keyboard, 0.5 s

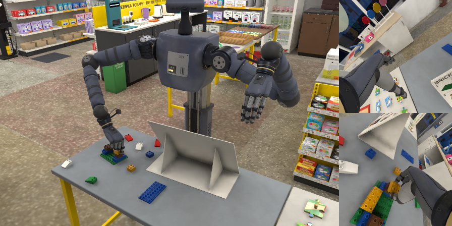R -284 846 1244, -3 100 -4, 75 -1 -66, 15, tips 13 25 124, 15 64 125, 7 45 62, -10 43 56, -22 42 51. L 277 464 909, 0 100 0, 56 0 83, 96, tips 15 12 123, 21 -106 124, 4 -106 125, -13 -107 122, -28 -104 102. Base. Camera 907, -1 45 89, 100 2 0

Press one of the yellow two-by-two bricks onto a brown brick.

R> f3 x15 thumb 1 -1 0 index 0 2 1 middle 0 0 1
